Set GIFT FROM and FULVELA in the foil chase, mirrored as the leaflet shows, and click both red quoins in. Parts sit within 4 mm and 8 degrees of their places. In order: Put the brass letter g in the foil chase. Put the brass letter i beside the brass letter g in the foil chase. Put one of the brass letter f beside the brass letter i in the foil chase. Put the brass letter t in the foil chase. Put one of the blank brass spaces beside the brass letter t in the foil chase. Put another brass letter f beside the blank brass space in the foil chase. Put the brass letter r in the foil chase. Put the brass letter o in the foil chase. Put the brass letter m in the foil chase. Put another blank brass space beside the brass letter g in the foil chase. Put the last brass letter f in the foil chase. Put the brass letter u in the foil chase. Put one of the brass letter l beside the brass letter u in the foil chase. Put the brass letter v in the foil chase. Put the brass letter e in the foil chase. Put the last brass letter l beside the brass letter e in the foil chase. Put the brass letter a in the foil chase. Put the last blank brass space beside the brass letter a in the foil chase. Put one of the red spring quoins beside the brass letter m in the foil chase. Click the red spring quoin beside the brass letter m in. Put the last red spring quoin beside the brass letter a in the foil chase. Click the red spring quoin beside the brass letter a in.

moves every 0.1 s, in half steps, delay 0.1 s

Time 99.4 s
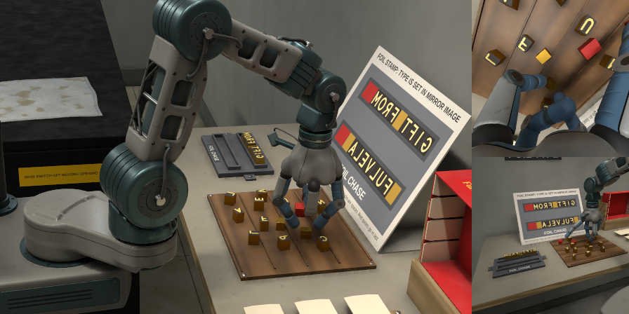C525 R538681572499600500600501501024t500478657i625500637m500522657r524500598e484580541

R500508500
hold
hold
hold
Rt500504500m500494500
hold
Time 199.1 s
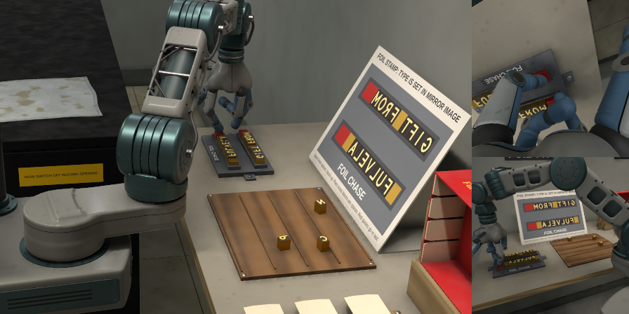C525 R501679684499600500582501558025t500478659i626500636m500522657r524500598e483601615

R497486499t500492501
Rt500506496
Rt500511495
Rt500510496
R500496500t500492498i467500520m500516500r488500526
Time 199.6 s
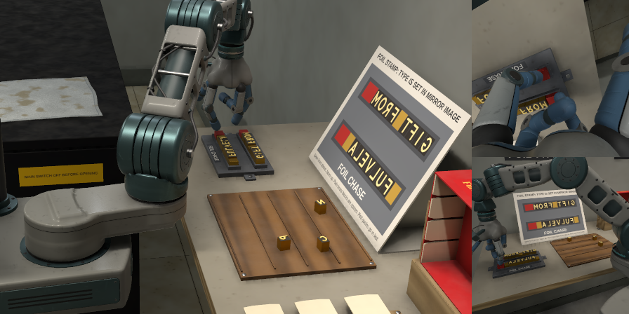C525 R501677684500600500582500558031t500472660i626500636m500522657r524500598e482600615

R498476496t500473499i430500523m500530500r441500557
R495450491t500462499i446500518m500539500r416500554
R487426477t500460499i478500504m500541500r421500535
R480412463t500462499i514500498m500540499r433500509
R471406443t500471500i524500499m500532500r456500501
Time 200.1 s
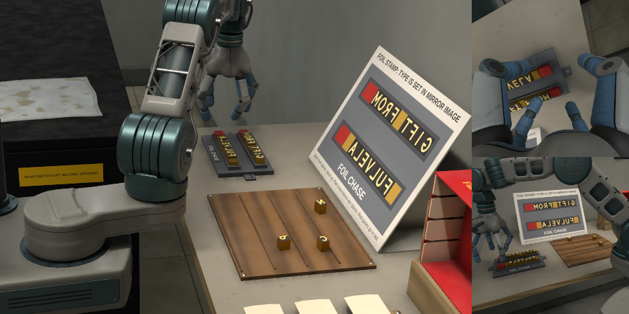C525 R499667682500600500582500558102t500438658i570500659m500560658r454500657e481596612

R462406430t500484500m500522499r470500498
R461416425t500492499r484500498
R464432431m500504499
R474454448
R482472467t500499500
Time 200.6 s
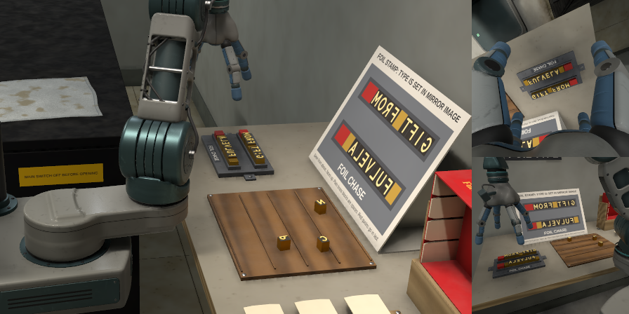C525 R490645665500600501582499557160t500408657i594500658m500593658r407500658e476584594

R491488484
hold
hold
R500502500
hold
